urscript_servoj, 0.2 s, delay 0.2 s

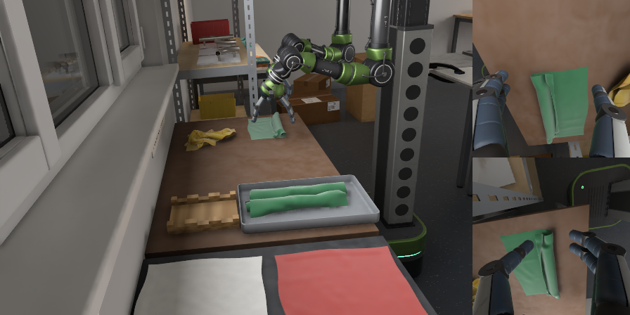R joints -37 -6 117 -25 -80 -142, 418 -25 887, 0 0 -100, -100 7 0, 56, tips 0 -37 146, 12 36 147, -12 36 147. L joints 8 -7 117 15 -73 158, 476 249 881, 0 0 -100, 97 -25 0, 126, tips 0 75 146, 12 -74 146, -12 -74 147. Torso joints 656. Base. Camera 670 1746 1370, -3 -92 -39, -100 6 -7
servoj([-0.6467, -0.1012, 2.0457, -0.4445, -1.3937, -2.4746]) # right
rq_move(143) # right
set_thumb([0.000, -0.037, 0.146]) # right
set_index([0.012, 0.036, 0.147]) # right
set_middle([-0.012, 0.036, 0.147]) # right
servoj([0.1359, -0.1164, 2.0426, 0.2577, -1.2715, 2.7546]) # left
rq_move(0) # left
set_thumb([0.000, 0.075, 0.146]) # left
set_index([0.012, -0.074, 0.146]) # left
set_middle([-0.012, -0.074, 0.147]) # left
set_torso([0.656])
set_base([0.000, 0.000, 0.0000])

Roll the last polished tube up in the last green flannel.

servoj([-0.6514, -0.1117, 2.0642, -0.4453, -1.4050, -2.4756]) # right
rq_move(141) # right
servoj([0.1372, -0.1126, 2.0525, 0.2570, -1.2868, 2.7576]) # left
set_thumb([0.000, 0.075, 0.145]) # left
set_index([0.012, -0.073, 0.147]) # left
set_middle([-0.012, -0.073, 0.147]) # left
